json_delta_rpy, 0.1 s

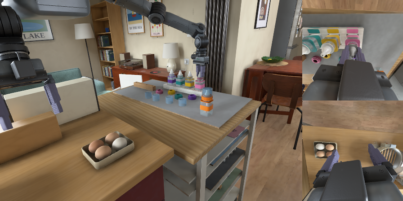R 385 -342 279, 33 -9 -94, -2 -100 9, 94. L 453 643 143, 0 0 -100, 91 -41 0, 24. Base. Camera 805 -491 436, -52 77 -37, 84 53 -7

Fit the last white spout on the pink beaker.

{"left": {"position": {"x": -0.7, "y": -0.5, "z": -2.0}, "grip": 0.21}}
